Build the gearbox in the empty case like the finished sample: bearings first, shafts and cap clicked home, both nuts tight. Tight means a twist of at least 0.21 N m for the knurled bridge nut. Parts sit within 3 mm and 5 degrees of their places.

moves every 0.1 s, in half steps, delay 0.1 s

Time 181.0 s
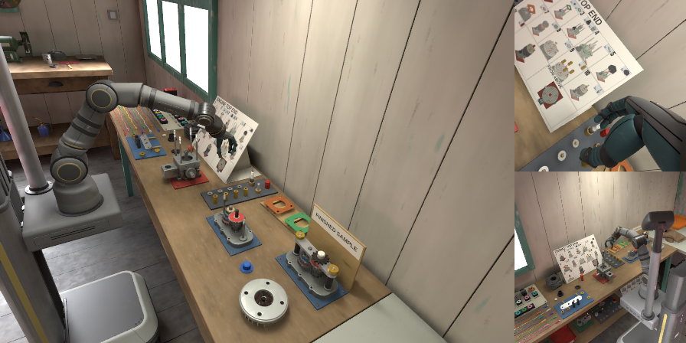C530 R479635517500600500568499573041t513512605i520566606m505567605e388574477

R419496650500480500500
R411496644500480500500e471502543
R402496639500480500500
R394496634500480500500
R387496626502480499500
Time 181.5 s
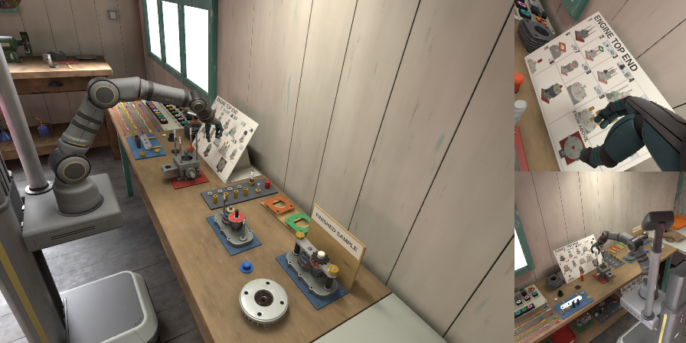C530 R459634552500600500555500584041t513512605i520566606m505567605e382575487

R380496619500480500500
R372496610500480500500
R366496604501480502500
R360496595501480502500
R356494588500480500500
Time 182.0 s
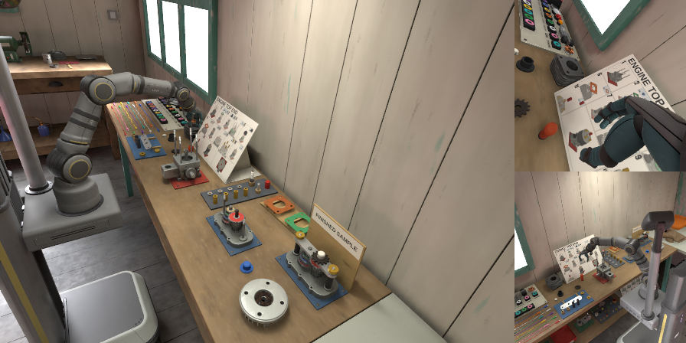C530 R433634577500600500542500591041t513512605i520566606m505567605e374575493

R350496579500480500500
R346496575500480500500
R344496567501480502500
R344498563500480500500
R342506557500480500500
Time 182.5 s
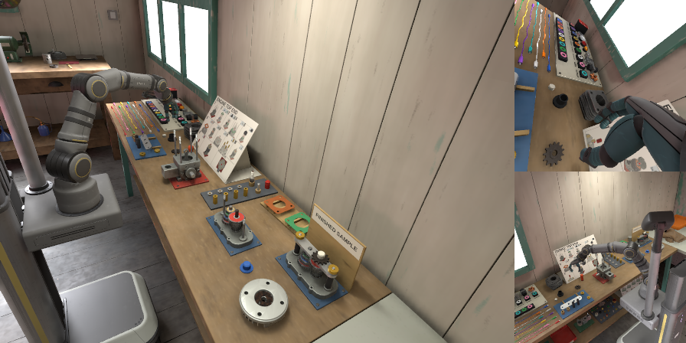C530 R400633595500600500528500596041t513512605i520566606m505567605e365575497

R344520552500480500500
R350548539501480502500e452516525
R362576524501482502500
R386598502501486502500
R409608485500490500500
